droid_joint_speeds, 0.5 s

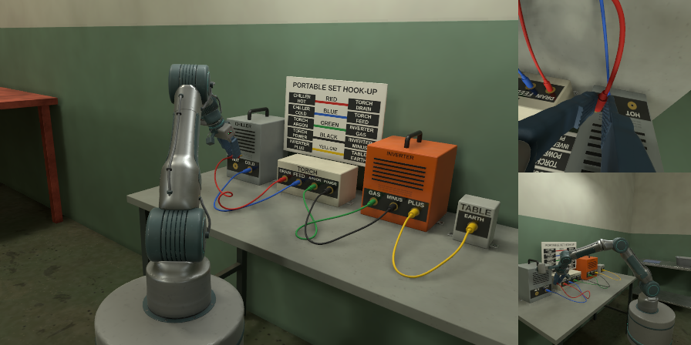R joints -30 34 77 -31 50 64, 700 267 996, 51 -16 -85, 32 95 0, 13. Torso joints 62. Base. Camera -652 -573 1405, 84 45 -29, 48 -88 2

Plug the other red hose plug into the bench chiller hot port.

[-0.08, 0.45, -0.51, 0.08, -0.02, -0.26, 1.00, 0.000, 0.000, 0.000, 0.000]
